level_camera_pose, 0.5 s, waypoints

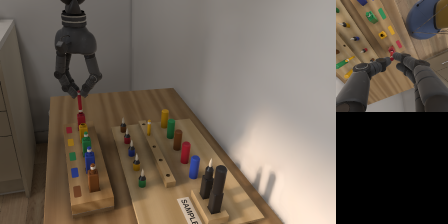R -227 350 753, 0 100 0, -97 0 24, 7, tips 0 -13 177, 15 10 178, -15 23 178. Camera 517, 3 47 88, 100 -6 0
R443587438500600500403500524007t500500500i500500500m500500500

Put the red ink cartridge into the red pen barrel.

R443597438500600500403500524000t500503498i500493497m500501500
